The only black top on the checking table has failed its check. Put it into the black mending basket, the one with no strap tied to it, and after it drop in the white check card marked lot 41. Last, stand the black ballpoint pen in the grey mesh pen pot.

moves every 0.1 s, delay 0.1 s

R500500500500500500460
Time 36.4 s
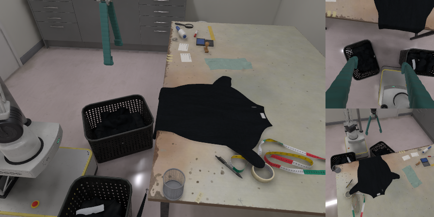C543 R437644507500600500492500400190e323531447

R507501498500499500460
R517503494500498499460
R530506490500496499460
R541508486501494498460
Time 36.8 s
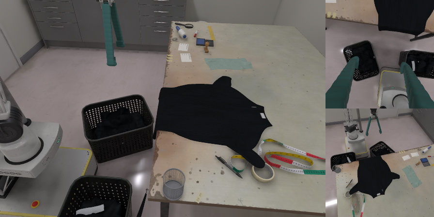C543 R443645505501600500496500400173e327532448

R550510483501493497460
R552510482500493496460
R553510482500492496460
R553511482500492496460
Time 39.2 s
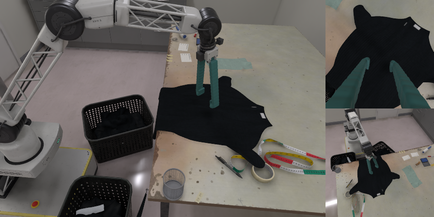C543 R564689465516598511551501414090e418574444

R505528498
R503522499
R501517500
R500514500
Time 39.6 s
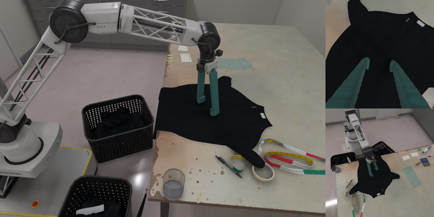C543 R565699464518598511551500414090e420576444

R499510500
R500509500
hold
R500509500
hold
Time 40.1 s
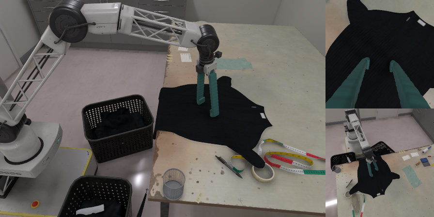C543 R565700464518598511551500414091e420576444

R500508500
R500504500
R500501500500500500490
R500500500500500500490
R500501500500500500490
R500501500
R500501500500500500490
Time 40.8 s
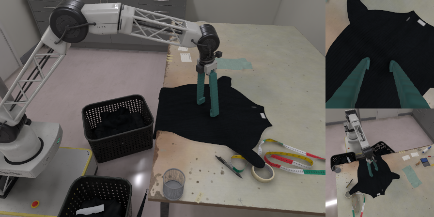C543 R565699464518598510551500414086e420576444

R500501500500500500490
R500501500500500500490
R500501500500500500490
R500502500500500500490
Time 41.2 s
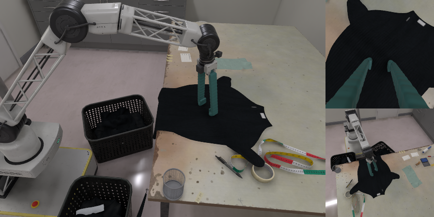C543 R565699464518598510551500414066e420576444

R500502501500500500490
R500502501500500500490
R500502500500500500490
R500502500500500500490
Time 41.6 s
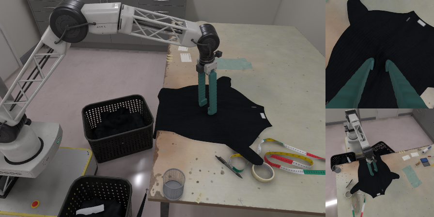C543 R565699464518598510551500414047e420576444

R500502500500500500490
R500502500500500500490
R500502500501500500490
R500502500501500500490
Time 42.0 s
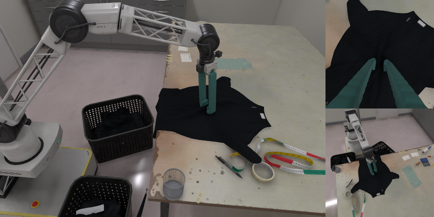C543 R565699464518598510551500414029e420576444

R500502500500500500490
R500502501500500500490
R500502501500500500490
R500502500500500500493
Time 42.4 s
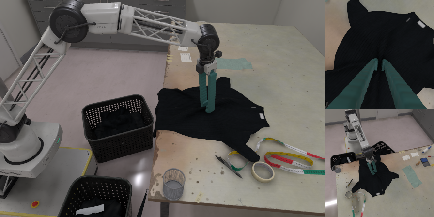C543 R565699464518598511551500414010e420576444

R500502500500500500495
hold
hold
R500500500
R499490500500501500500
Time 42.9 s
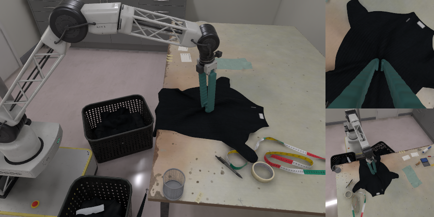C543 R565699464518598510551500414006e420576444

R499477500500502499500
R498461500500503499500
R497452500501504499500
R496446500501504499500
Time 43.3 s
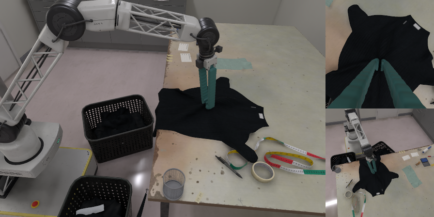C543 R564688464519598510548499412006e416572444

R495446501501504500500
R494447502500505500500
R492447503500505500500
R490445505500504499500
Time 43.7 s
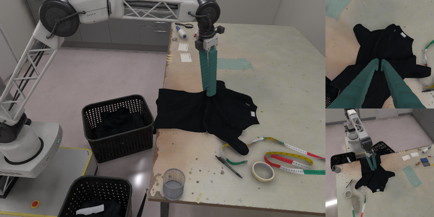C543 R562666465521597509542500409006e412569444

R488447507501504499500
R486449509501504500500
R484449510501504500500
R482450512500504500500
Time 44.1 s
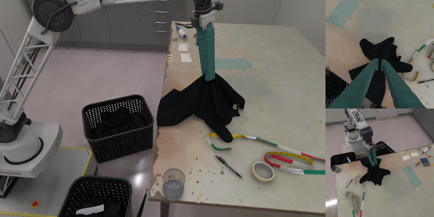C543 R558646468523597509537500407006e408566446

R480451513500504500500
R479453514500504500500
R479452513501503500500
R480453513501503500500
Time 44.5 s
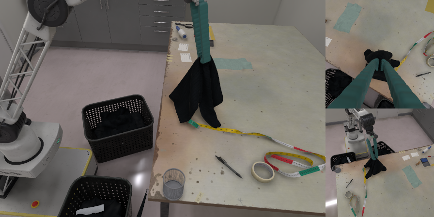C543 R549623474524597507531499405006e402562449

R482458512501503500500
R486468510500503500500
R490477506
R495489503
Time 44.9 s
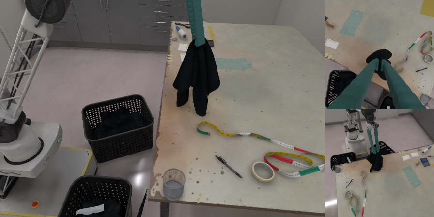C543 R542608478526596507528499404006e401561452

hold
hold
hold
hold
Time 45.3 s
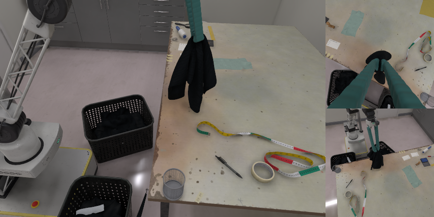C543 R541605479525597507527500404006e402562452

hold
hold
hold
hold
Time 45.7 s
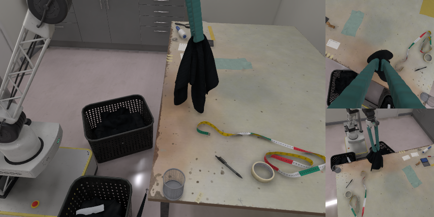C543 R541605479525597507527500404006e402562452

hold
hold
hold
hold
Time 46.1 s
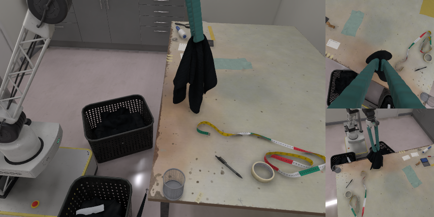C543 R541605479525597507527500404006e402562452

hold
hold
hold
hold
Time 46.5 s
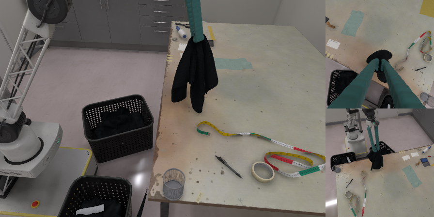C543 R541605479525597507527500404006e402562452

hold
hold
hold
hold
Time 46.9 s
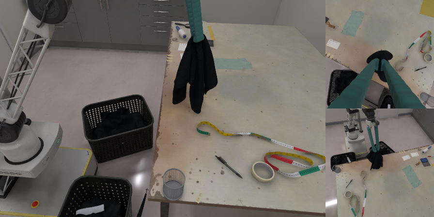C543 R541605479525597507527500404006e402562452

hold
hold
hold
hold
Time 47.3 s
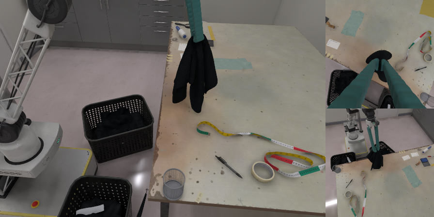C543 R541605479525597507527500404006e402562452

hold
hold
hold
hold
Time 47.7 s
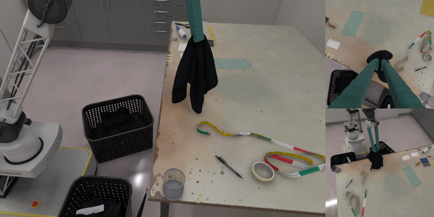C543 R541605479525597507527500404006e402562452

hold
hold
hold
hold
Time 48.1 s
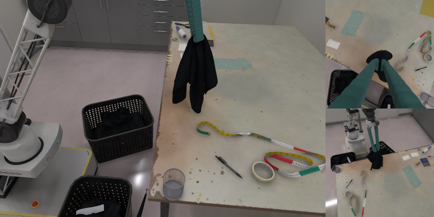C543 R541605479525597507527500404006e402562452

hold
hold
hold
hold
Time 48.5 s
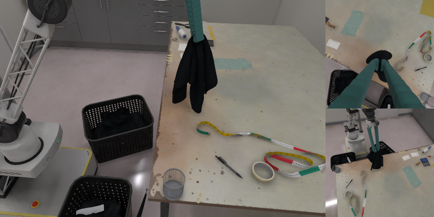C543 R541605479525597507527500404006e402562452

hold
hold
hold
hold
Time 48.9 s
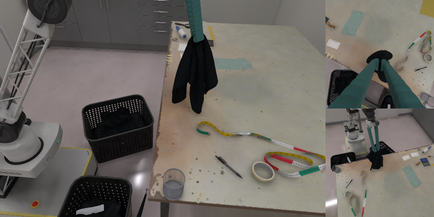C543 R541605479525597507527500404006e402562452

hold
hold
hold
hold
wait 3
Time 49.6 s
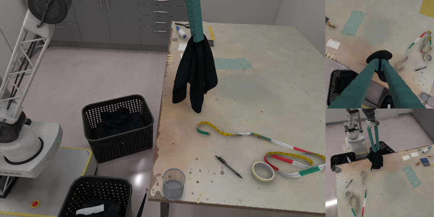C543 R541605479525597507527500404006e402562452

hold
hold
R498500501
R489501507501501501500
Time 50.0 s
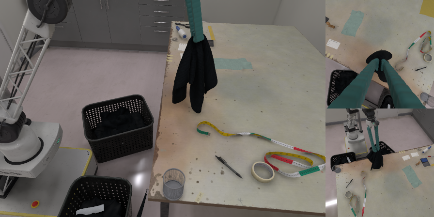C543 R541606479525597507527500404006e401562452

R479502514
R466503522500500502500
R457504528500499502500
R453506531501500503500
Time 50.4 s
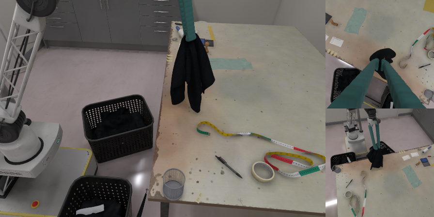C543 R531607486523597507527500404006e393556453

R451506531502500503500
R452508531502500504500
R452508531502499504500
R452511531502499504500
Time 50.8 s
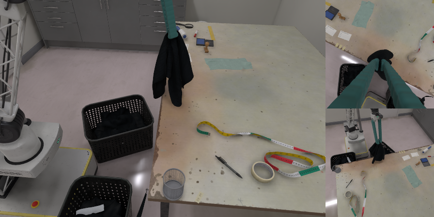C543 R508611501520598508527502404006e370545456

R452513530502500504500
R453515530501500505500
R454518530501500505500
R456521530502500505500
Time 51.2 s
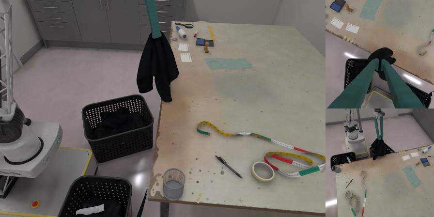C543 R491617512516598509527504404006e358540457

R456522529502499504500
R457525528502499504500
R457527527502500504500
R459530527502500504500
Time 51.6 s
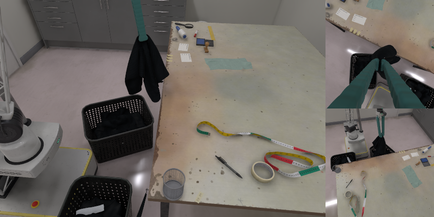C543 R471629525511599510527506404006e344536457

R460532527502500505500
R461534525502500505500
R463536524502499504500
R464537523502499504500
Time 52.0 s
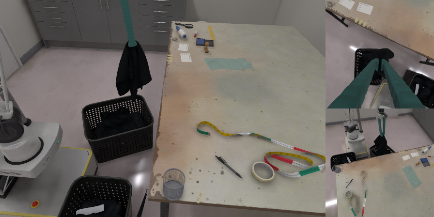C543 R454644536506599511527509404006e338535458

R465538523502500504500
R465539522502500504500
R465540522502500504500
R466541521502500504500
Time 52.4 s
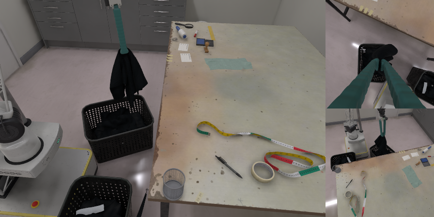C543 R440660546502599512527511404006e334534459

R467541522502500504500
R467540522502500504500
R467540522502499503500
R467541522502499503500
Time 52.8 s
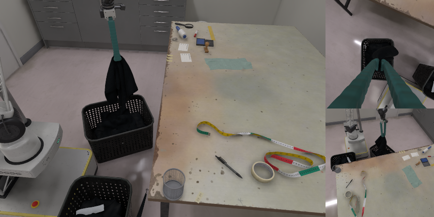C543 R426678555498599513527513405006e334534463

R468542521502500504500
R470544519502500504500
R472546518502500504500
R474548517502500504500
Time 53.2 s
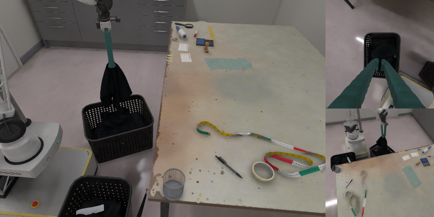C543 R413697564494599514526515405006e336536469

R477549515502500504500
R480551513502500504500
R483553511502500503500
R485554509502500503500
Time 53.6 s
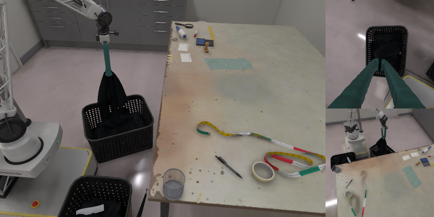C543 R404719570489598515526518405006e343540479

R487554508502500503500
R491555506502500503500
R494556504501500503500
R496556502501500503500
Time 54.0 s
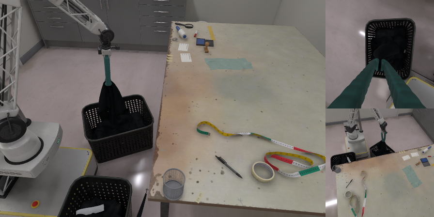C543 R400742572484597517525521405006e354547491

R498557501501500503500
R500556500502500502500
R500556499502500502500
R500556499501500502500
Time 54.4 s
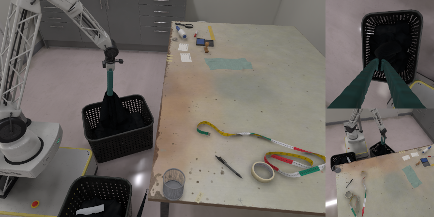C543 R399767573480596518525523406006e370558503

R500557500501500502500
R499557500501500502500
R500556500501500502500
R500557500501500502500
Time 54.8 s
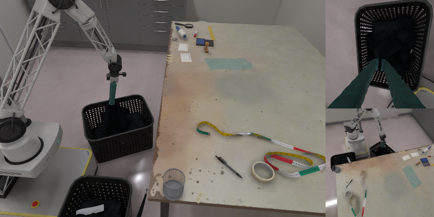C543 R399791573476595519524525406006e386574516

R500557500502500502500
R500557500502500502500
R500556500501500502500
R500556500501501502500
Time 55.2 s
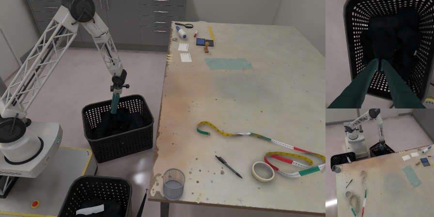C543 R399815573471594520523527407006e401593527

R500552500501500502500
R500541500502500501500
R500529500501500500540
R501514500501501500540
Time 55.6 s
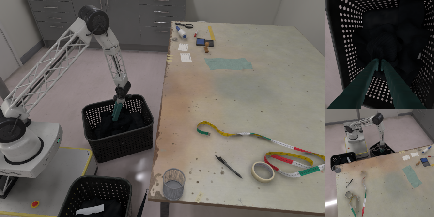C543 R399833573469593521523528407005e412610533

R500505500500501500540
R501499500501500499540
R500499501500500499540
R500499500500500500540
